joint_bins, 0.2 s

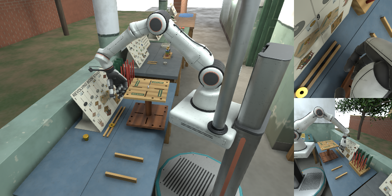R joints -16 46 81 -31 84 58, 594 174 147, -48 38 -79, 23 -82 -53, 27, tips 23 33 155, 23 100 156, 9 62 105, -14 57 93, -30 56 85. Torso joints 575. Base. Camera -196 832 816, 53 -65 -55, -78 -62 -1

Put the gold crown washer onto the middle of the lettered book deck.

109 124 143 114 105 172 50 128 128 128 128 128 128 128 128 128 128 128 128 128 128 128 128 128 128 128
